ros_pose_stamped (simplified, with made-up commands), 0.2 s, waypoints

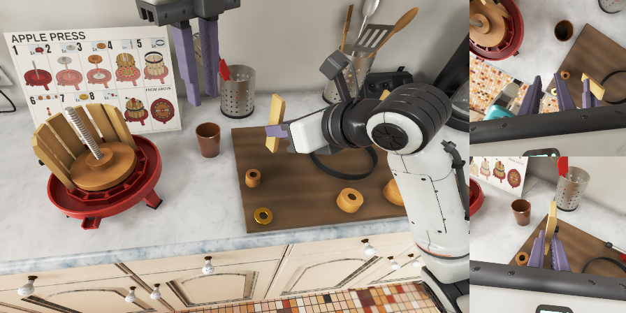R 524 -83 150, 68 40 -61, 51 -86 0, 11. L 485 59 261, 0 0 -100, 70 -72 0, 27. Base. Head 1 46. Camera 150 1 456, 69 1 -72, 1 -100 0
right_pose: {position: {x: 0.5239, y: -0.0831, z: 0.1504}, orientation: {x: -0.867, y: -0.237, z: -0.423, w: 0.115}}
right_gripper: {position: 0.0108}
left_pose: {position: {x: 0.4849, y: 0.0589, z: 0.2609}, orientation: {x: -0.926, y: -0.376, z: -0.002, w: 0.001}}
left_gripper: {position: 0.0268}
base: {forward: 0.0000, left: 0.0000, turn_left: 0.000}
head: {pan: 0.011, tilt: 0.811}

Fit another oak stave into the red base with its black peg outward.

right_pose: {position: {x: 0.5098, y: -0.0369, z: 0.1544}, orientation: {x: -0.857, y: -0.270, z: -0.418, w: 0.132}}
right_gripper: {position: 0.0001}
left_pose: {position: {x: 0.4944, y: 0.0130, z: 0.2599}, orientation: {x: -0.941, y: -0.340, z: -0.002, w: 0.000}}
left_gripper: {position: 0.0358}
head: {pan: 0.010, tilt: 0.809}
